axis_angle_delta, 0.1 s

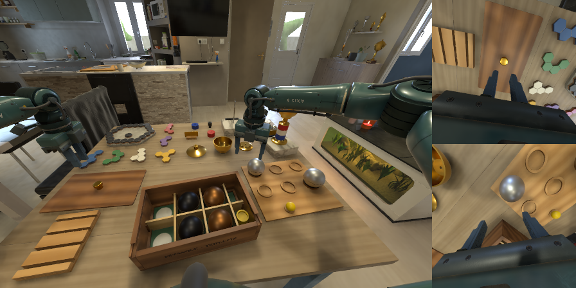R 536 -180 142, -1 0 -100, -49 -87 0, 77. L 550 408 152, 0 1 -100, 100 -2 0, 26. Base. Camera 117 -10 486, 82 -9 -57, -11 -99 0

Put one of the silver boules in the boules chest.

right position: 2.3 -4.5 -1.1; rotation: -0.04 -0.03 -1.00 6.9
left position: 0.0 0.0 0.0
base: 0.0 0.0 0.0
